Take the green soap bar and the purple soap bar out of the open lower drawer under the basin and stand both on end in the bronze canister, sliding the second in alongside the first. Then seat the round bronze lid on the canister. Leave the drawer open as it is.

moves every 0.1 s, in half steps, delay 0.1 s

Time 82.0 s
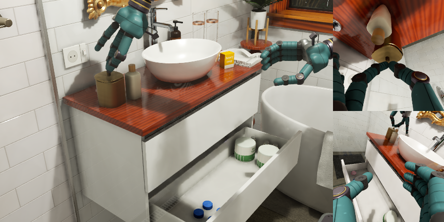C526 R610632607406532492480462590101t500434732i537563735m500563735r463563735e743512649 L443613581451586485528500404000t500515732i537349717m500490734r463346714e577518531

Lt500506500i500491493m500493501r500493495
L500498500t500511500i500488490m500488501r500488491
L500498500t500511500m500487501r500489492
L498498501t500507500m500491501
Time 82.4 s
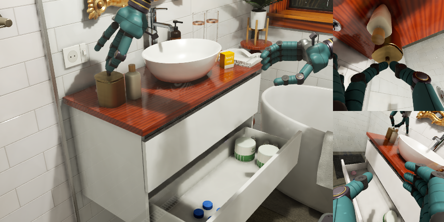C526 R610632607406532493480462590101t500434732i537563735m500563735r463563735e743512649 L443613581451586485528500404006t500519732i537342712m500484734r463341711e577519531

hold
L500502500i500499499m500499500r500498498
L500504497
L502510496
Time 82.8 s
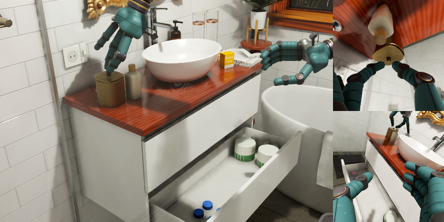C526 R610632607406532493480462590101t500434732i537563735m500563735r463563735e743512649 L442614582452586485528500404021t500526732i537336707m500476735r463338709e576522532

L502512496
L503510498
L502506496
L502502496
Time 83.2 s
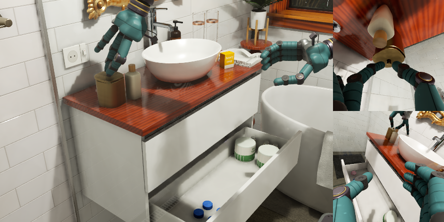C526 R610632607406532493480462590101t500434732i537563735m500563735r463563735e743512649 L442617582451586485529500404021t500526732i537336707m500476734r463338709e576523532

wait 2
Lt500498500m500501500
Lt500495500m500504500
hold
Lt500495500m500504500
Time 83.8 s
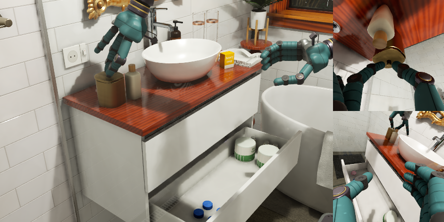C526 R610632607406532493480462590101t500434732i537563735m500563735r463563735e743512649 L442617582451586485528500404018t500524732i537336707m500478734r463338709e576523532

Lt500501500m500504500
Lt500499500m500500501
Lt500497499i500502502m500503499r500499499
Lt500494498i500510508m500506497r500504504
Li500510508r500510508
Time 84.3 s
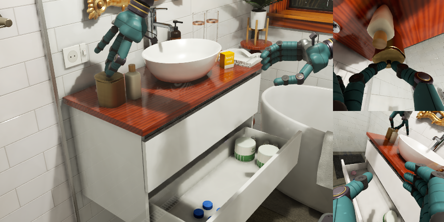C526 R610632607406532493480462590101t500434732i537563735m500563735r463563735e743512649 L442617582451586485529500404012t500523732i537336707m500482734r463339709e576524532

Lt500494498i500510508m500506498r500513510
Li500510507m500504499r500510508
Lt500497499i500510507m500502499r500510507
Li500511507r500503502
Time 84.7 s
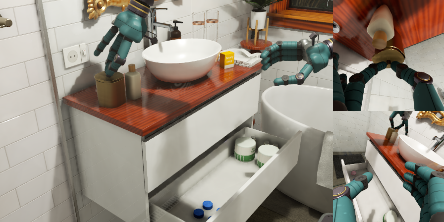C526 R610632607406532493480462590101t500434732i537563735m500563735r463563735e743512649 L442618582451586485529500404010t500521732i537349717m500482734r463351719e576524532

Li500507504m500502499r500498498
L505496496i500502501r500497498
L506496495
L508496494i500497498r500501500
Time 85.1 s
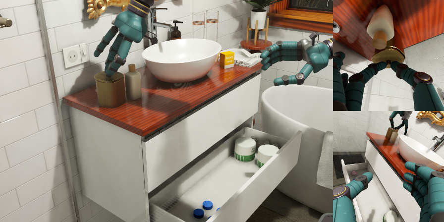C526 R610632607406532493480462590101t500434732i537563735m500563735r463563735e743512649 L442618582451586485529500404011t500521732i537359723m500482734r463353720e576523532

L507496492i500497498r500499499
L507496492r500499499
Lr500502501
L504498495
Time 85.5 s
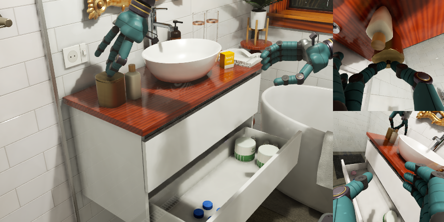C526 R610632607406532492480462590101t500434732i537563735m500563735r463563735e743512649 L443618581451586485528500404011t500521732i537356721m500481734r463352720e577520532

hold
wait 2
L502500496
hold
L502502496
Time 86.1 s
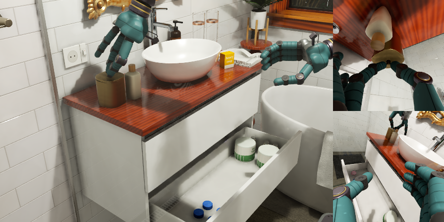C526 R610632607406532492480462590101t500434732i537563735m500563735r463563735e743512649 L443618581451586485528500404011t500521732i537356721m500481734r463356722e577520532

L502504496m500504499
L502506496t500497499i500502502m500505498r500502501
L502508496t500496499i500505503m500506498r500505503
L502498496i500508505m500507498r500508505
Li500510506r500510506
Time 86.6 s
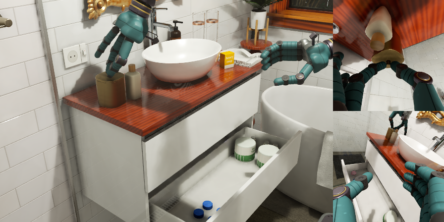C526 R610632607406532493480462590101t500434732i537563735m500563735r463563735e743512649 L443618581451586485529500404011t500521731i537358723m500481734r463358723e577521532

Li500510505r500510505
Li500508504r500507504
Li500506503r500506503
hold
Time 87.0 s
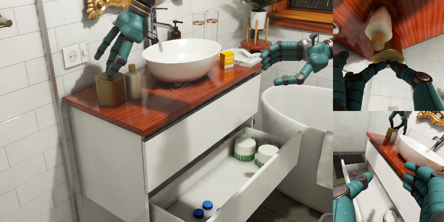C526 R610632607406532492480462590101t500434732i537563735m500563735r463563735e743512649 L443618581451586485528499404010t500520732i537369729m500482734r463369729e577521532

Lm500506498
Lt500499499i500499500m500502499r500499500
Lt500501500i500498499m500499500r500498499
Lr500498499
Lt500502500m500498500
Lt500503500m500497500
Lt500506500i500498499m500495500r500497499
Lt500513500i500482490m500488500r500482490
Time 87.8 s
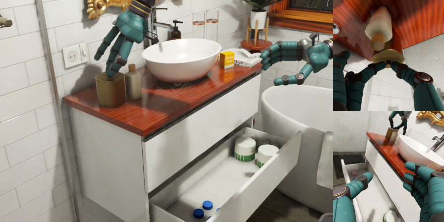C526 R610632607406532493480462590101t500434732i537563735m500563735r463563735e743512649 L443618581451586485528500404014t500522731i537370730m500480734r463370730e577520532

Lt500520500i500476485m500480500r500478487
Lt500521500i500477485m500480501r500476483
Lt500511500i500483487m500483501r500487490
L503498498t500501500i500489491m500489501r500494495
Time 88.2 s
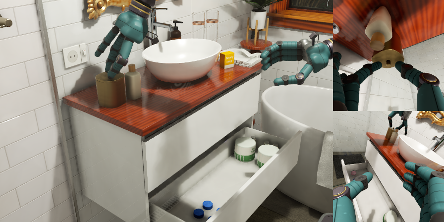C526 R610632607406532492480462590101t500434732i537563735m500563735r463563735e743512649 L443618581451586485528500404047t500540731i537348717m500464733r463347716e577520532

L503498498t500496500i500493494m500493501r500494494
Lm500497501r500494494
Lm500499501r500494494
Li500499499m500501501r500496497
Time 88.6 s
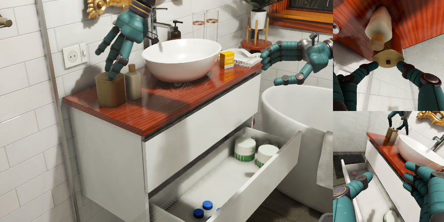C526 R610632607406532493480462590101t500434732i537563735m500563735r463563735e743512649 L443618581451586485528500404057t500541731i537337707m500455734r463345715e577520532

Lm500503501
Lm500504501r500495496
Lm500504501r500494494
Lm500504500r500494494
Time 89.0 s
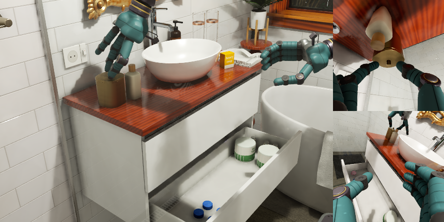C526 R610632607406532493480462590101t500434732i537563735m500563735r463563735e743512649 L443618581451586486528500404054t500540731i537336707m500457735r463342712e577520532

Lm500504500r500494494
Lm500504500r500496496
Lm500504500
Lm500503499
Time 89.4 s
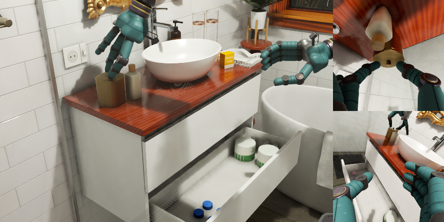C526 R610632607406532493480462590101t500434732i537563735m500563735r463563735e743512649 L443618581451586486528500404050t500540731i537336707m500462735r463343713e577520532

L502496496r500492493
L502490496
L502482496
L503472498m500499500r500494495
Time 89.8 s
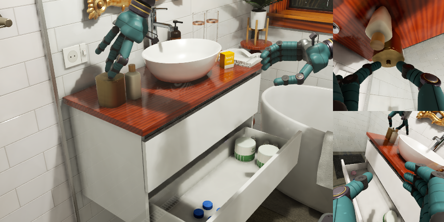C526 R610632607406532492480462590101t500434732i537563735m500563735r463563735e743512649 L443617581451586485528500404047t500540731i537336707m500464734r463340710e577520532

L505464496
L514456492r500498498
L524450489
L544450485
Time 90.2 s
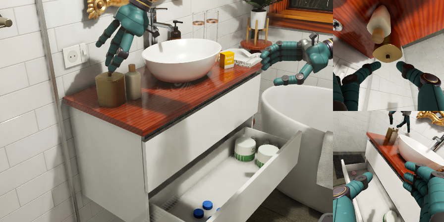C526 R610632607406532492480462590101t500434732i537563735m500563735r463563735e743512649 L445610580451586486528500404048t500540731i537336707m500464734r463336707e578515531

L561454481
L581460474
L594464469
L601468468
